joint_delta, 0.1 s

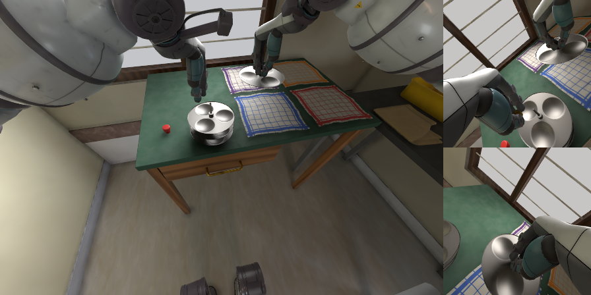R joints 106 64 -53 120 -111 82 -143, 707 -274 978, 0 0 -100, 97 23 0, 1, tips 21 49 152, 33 65 153, 8 75 155. L joints 116 30 -65 126 58 -100 70, 629 -41 979, 0 -1 -100, -97 26 0, 6, tips 21 -43 153, 34 -68 154, 8 -70 154. Torso joints 289. Base. Head -14 54. Camera 247 -17 1228, 57 -14 -81, -24 -97 0

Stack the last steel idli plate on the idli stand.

R492536514539526499504499t499517493i499495498m500486494 L502483492495493496511494t502482494i498510496m500508496
